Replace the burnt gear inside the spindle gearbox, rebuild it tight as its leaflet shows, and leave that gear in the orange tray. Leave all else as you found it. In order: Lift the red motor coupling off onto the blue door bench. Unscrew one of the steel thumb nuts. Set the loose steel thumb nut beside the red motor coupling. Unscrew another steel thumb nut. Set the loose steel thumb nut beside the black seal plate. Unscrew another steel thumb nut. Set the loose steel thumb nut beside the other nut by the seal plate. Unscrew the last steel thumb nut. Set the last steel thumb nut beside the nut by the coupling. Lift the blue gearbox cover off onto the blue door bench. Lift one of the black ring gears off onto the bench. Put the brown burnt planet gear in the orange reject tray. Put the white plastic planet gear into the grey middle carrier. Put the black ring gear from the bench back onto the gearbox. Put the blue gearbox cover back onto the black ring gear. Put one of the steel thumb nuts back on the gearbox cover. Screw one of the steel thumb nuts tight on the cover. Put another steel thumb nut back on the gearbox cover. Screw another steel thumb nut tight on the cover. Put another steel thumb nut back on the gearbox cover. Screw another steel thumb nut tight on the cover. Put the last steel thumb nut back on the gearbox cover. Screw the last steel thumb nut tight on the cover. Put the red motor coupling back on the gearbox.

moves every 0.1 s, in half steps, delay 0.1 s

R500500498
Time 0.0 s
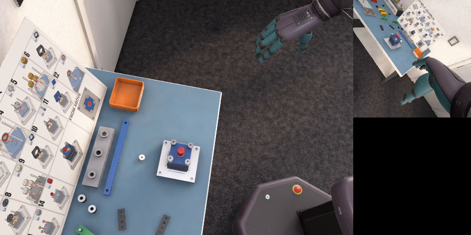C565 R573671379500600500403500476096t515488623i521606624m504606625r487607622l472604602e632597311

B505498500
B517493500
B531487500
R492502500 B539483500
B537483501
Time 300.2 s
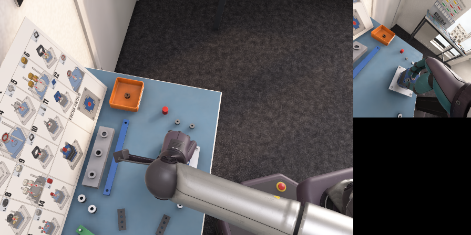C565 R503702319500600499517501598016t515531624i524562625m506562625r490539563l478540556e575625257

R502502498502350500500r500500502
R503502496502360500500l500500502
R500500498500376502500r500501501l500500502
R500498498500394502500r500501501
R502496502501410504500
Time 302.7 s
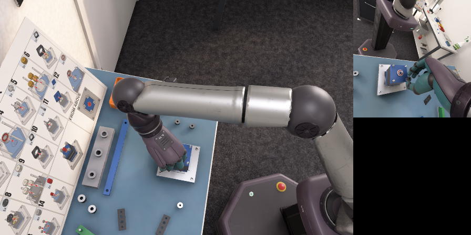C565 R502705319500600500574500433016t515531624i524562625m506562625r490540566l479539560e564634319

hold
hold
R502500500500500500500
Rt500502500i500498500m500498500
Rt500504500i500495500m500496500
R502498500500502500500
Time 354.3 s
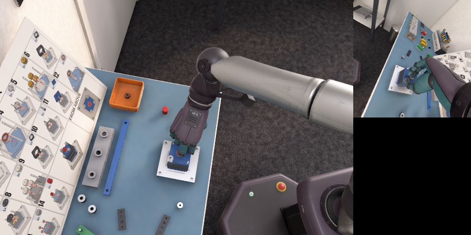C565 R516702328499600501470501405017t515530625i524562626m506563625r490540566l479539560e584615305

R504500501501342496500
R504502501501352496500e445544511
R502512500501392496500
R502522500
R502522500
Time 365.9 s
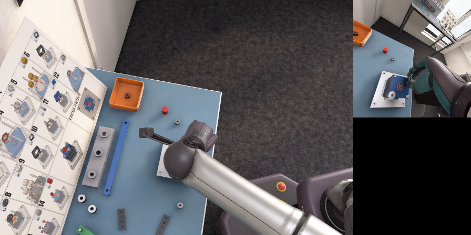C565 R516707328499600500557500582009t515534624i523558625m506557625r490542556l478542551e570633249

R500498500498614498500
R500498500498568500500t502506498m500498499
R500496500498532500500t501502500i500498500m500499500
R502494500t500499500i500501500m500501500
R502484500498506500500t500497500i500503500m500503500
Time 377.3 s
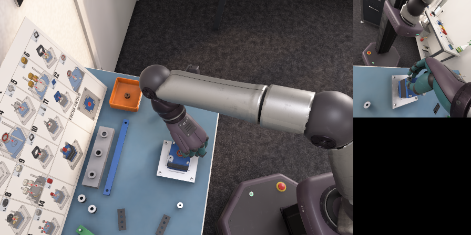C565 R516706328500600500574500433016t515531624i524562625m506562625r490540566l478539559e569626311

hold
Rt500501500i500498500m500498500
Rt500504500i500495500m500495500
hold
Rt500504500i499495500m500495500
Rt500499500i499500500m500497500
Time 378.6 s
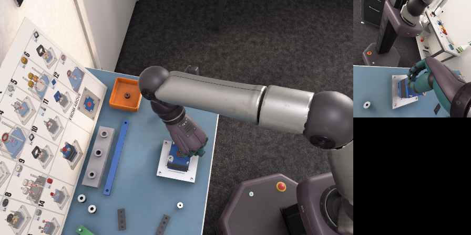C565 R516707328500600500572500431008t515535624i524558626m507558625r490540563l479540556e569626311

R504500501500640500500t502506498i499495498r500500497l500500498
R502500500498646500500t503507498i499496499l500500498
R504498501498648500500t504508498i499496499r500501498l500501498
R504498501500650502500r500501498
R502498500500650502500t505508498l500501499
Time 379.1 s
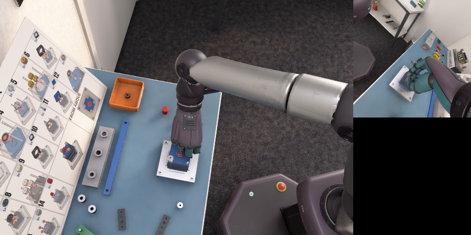C565 R516707328500600500488500401007t513535624i524557625m507557625r490540559l479540553e581618310

R506498499500650502500t506509498i498495498r500501499l500501499
R507498497500648502500l500501499
R505498497500636502500t507510497r499501499
R505498497500618500500r499501499
R505498497500604500500
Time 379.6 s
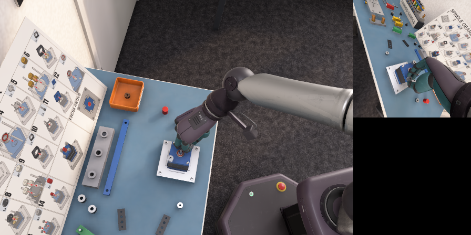C565 R516707328501600500408500461007t512535624i524557625m507556624r490541557l478541551e599608298

R503498496502590500500
R503498496502578500500t508509497i499494498r500502499
R500500498502570500500t505508498m499494498
R500500500502564502500
R500500500502562502500
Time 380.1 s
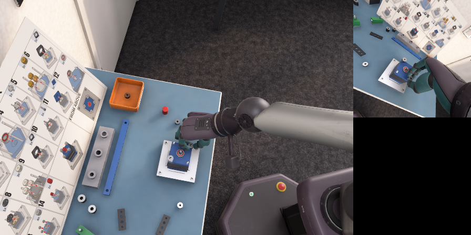C565 R517707328501600499403501524007t514536624i524557625m507559625r490543556l478542551e608606289

R500500500502564500500e486504448
R500500502500568500500t501508498i499497499m500492497
R502498502500572500500
R502498502502576500500
R502498502502590500500
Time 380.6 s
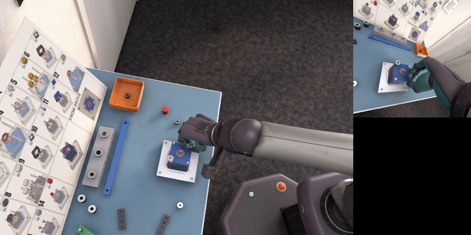C565 R517707327500600499423501564007t517536624i524556625m506559626r490543556l478542551e606607279

R502498502502612500500
R502498500502604500500
R502498500502570500500
Rt500509497i499499500
R504498501
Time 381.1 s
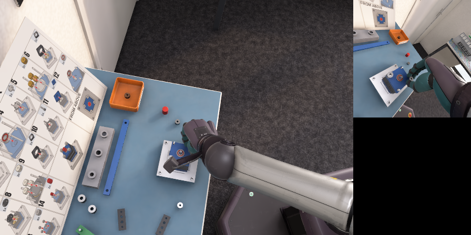C565 R516707327500600500478500597007t517535624i524555625m506559626r490543556l478542551e593614260

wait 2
Rt499506498m500495498
Rt500502500i500499500m500499500
Rt500499500i500501500m500501500
Rt500497500i500504500m500503500
Rt500496500i500504500m500504500
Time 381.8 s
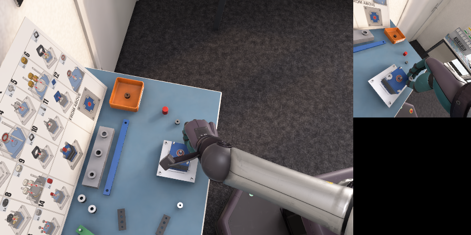C565 R517707328500600500482500598010t517534625i524558626m506559626r490543556l478542551e591615258

hold
Rt500499500i500502500m500502500
Rt499500500m500501499r500498504l500499502
R502494502m500500499r500499503l501498505
R502478502r500498507l500499504
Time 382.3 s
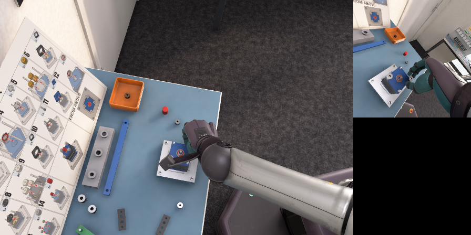C565 R516707327500600500482500598016t516531625i524562626m506563626r490542558l478541552e591615258

R501464494500496500500t499500500r500499504
R496466460500482500500r500500504l501499503
R489480422500464500500r500500502
R482492386500446500500r500500502l501499503
R480498365500436500500r500500502
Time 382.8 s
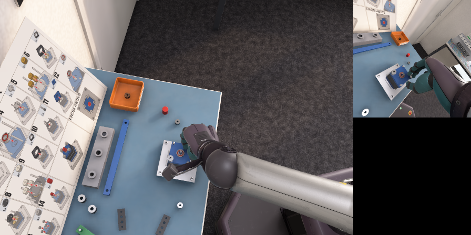C565 R515702320500600500470500596016t515531625i524562626m506563625r490541564l479539558e597613260

R477504357500430500500r500500502
R480520364500434500500r500499501l500500501
R486558397498450500500r500499501
R492592439498470500500
R497606475
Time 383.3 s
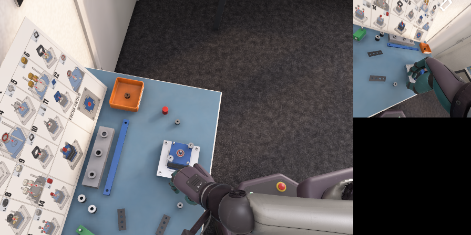C565 R511707294500600500433500574016t515531625i524562626m506563625r490540566l479539559e607610262

R499596494
R502562500
R504532503
hold
hold
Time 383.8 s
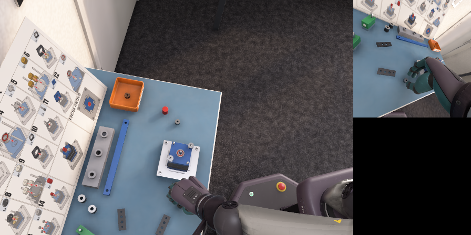C565 R511722292500600500431500572016t515531625i524562626m506563625r490540566l479539560e598615254

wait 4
R499498504
hold
hold
R502498502
hold
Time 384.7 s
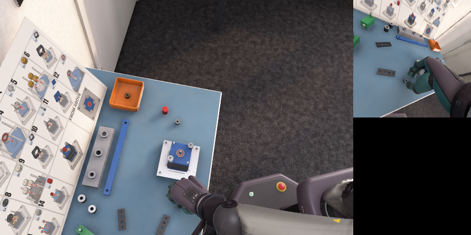C565 R510722292500600500431500572016t515531625i524562626m506563625r490540566l479539560e598615254

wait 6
R502510500
R502522500
R502532500
R502532502
R502528502
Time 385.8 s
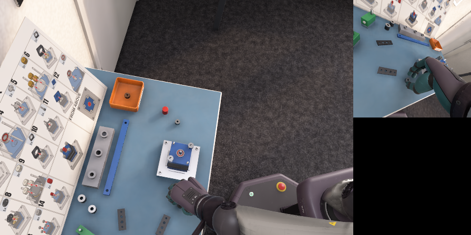C565 R510725292500600500431500572016t515531625i524562626m506563625r490540566l479539560e596616252

R504522503
hold
hold
hold
Rt500506500i500494500m500495500
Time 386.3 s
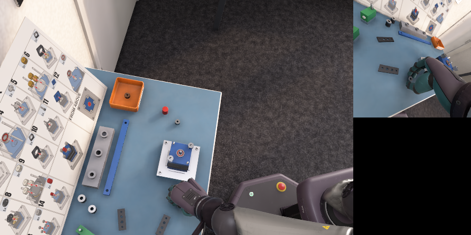C565 R510729292500600500431500572016t515531625i524562626m506563625r490540566l479539560e593618251

hold
Ri500493500m500495500
Rt500500499i500498499m500494499
Rt500505498i499496499m500498499
Rt501510497i499496498m500498498r500500497l500500498
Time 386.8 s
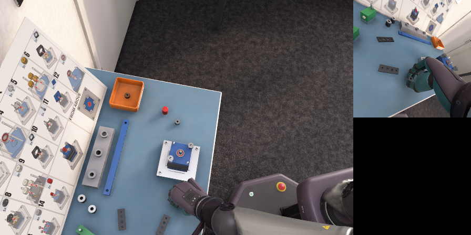C565 R510729292500600500431500572009t515533625i524557626m506557626r490540566l479539560e593618251

Rt501509498i499497499m500500499l501500497
Rt501507498r500500497
Rm500498499r500500497l501501498
Rl500501498
Rr500501498
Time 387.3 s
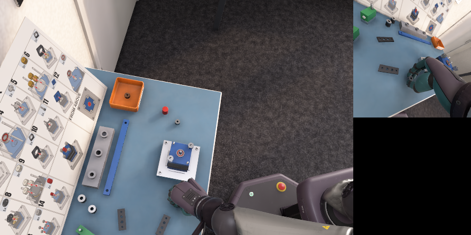C565 R510729292500600500431500572008t515535624i524558626m507559625r490540562l479539556e593618251

hold
Rr500501499l500501499
R500480502i499496499r500501499
R500442502
R502402502500498502500r500500499
R502372502m499497499l500500499
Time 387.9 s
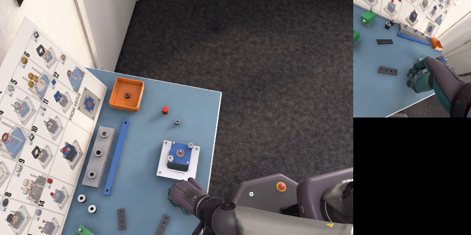C565 R510724292500600500431500572008t515535624i524558626m507559625r490542560l478541554e595617252

R503376507500482500500t501507498i499495498
R503404515500454498500r499501499
R506434524500428498500m500497499
R507458526500418500500r500501499
R506474524500424502500
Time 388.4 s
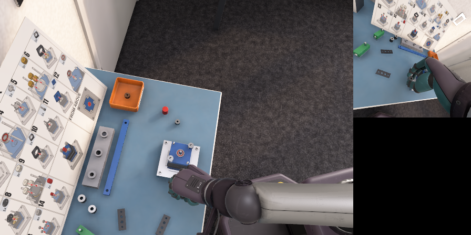C565 R511704294501600500414501551007t515535624i524557626m506558625r490542559l478541553e610607270

R504486521500432502500
R502492519502436502500
R502494519502438502500
R504494519500434502500e488500528
R504496519500430500500e478500528
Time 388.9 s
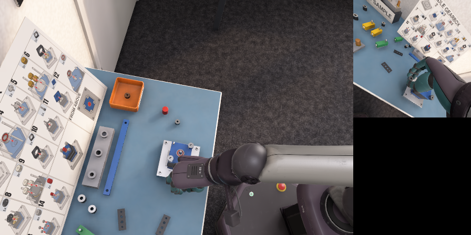C565 R512702298501600500400501506007t515535624i524557626m506558625r490542559l478541553e614605283

R504496521500426502500e468502528
R502496523500422502500e456506524
R503498527498406502500
R504498531498384502500
R505498538498366502500
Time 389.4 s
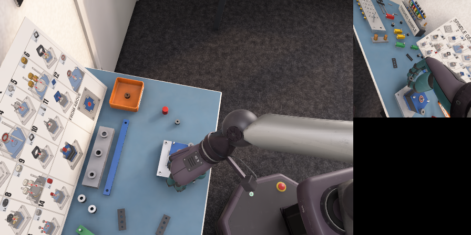C565 R512701302501600501412501452007t515535624i524557626m506558625r490542559l478541553e607606288

R506500542498356502500
R508500544498352500500
R509502545498352500500
R512500543500352498500
R512502543500352498500
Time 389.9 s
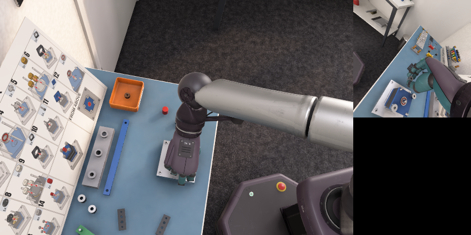C565 R513701310499600500495500400007t515535624i524557626m506558625r490542559l478541553e584614298

R511508539500362498500
R507516536501378496500
R505516525501414496500
R503510515503452496500
R503504507502480498500
